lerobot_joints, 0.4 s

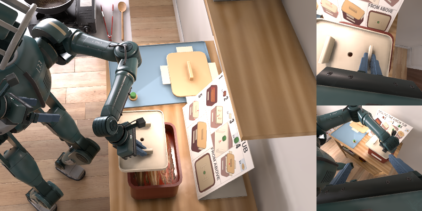R joints 103 47 -39 120 -64 89 -1, 313 -97 447, 31 67 -67, 94 -14 30, 110. L joints 102 11 -93 82 -111 101 105, 556 57 206, 44 33 -83, 61 -80 0, 10. Torso joints 334. Base. Camera 880 -430 1340, -28 49 -82, 84 54 4
{"right_j1.pos": 103.2, "right_j2.pos": 47.3, "right_j3.pos": -39.2, "right_j4.pos": 119.5, "right_j5.pos": -63.9, "right_j6.pos": 89.3, "right_j7.pos": -0.6, "right_grip.pos": 100, "left_j1.pos": 101.7, "left_j2.pos": 10.5, "left_j3.pos": -92.7, "left_j4.pos": 82.3, "left_j5.pos": -110.6, "left_j6.pos": 101.2, "left_j7.pos": 105.3, "left_grip.pos": 9, "t1.pos": 333.8, "forward.pos": 0.0, "left.pos": 0.0, "turn_left.pos": 0.0}

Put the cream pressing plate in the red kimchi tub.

{"right_j1.pos": 103.3, "right_j2.pos": 47.3, "right_j3.pos": -39.2, "right_j4.pos": 119.5, "right_j5.pos": -63.8, "right_j6.pos": 89.3, "right_j7.pos": -0.6, "right_grip.pos": 100, "left_j1.pos": 98.1, "left_j2.pos": 6.8, "left_j3.pos": -95.1, "left_j4.pos": 69.9, "left_j5.pos": -114.0, "left_j6.pos": 94.9, "left_j7.pos": 99.3, "left_grip.pos": 0, "t1.pos": 333.9, "forward.pos": 0.0, "left.pos": 0.0, "turn_left.pos": 0.0}
